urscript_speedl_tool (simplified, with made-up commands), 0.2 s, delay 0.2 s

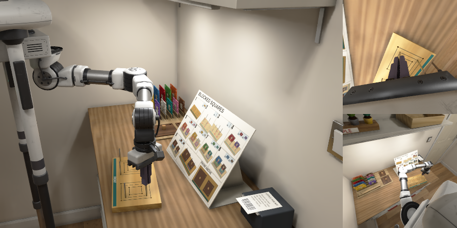R -85 619 921, 0 100 0, -67 0 -74, 3. Base. Camera 702, 0 38 92, 100 0 0

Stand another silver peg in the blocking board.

speedl(in_tool([0.000, 0.000, 0.025, 0.00, 0.00, 0.00]), a=5)
rq_move(255)
set_base([0.000, 0.000, 0.00])
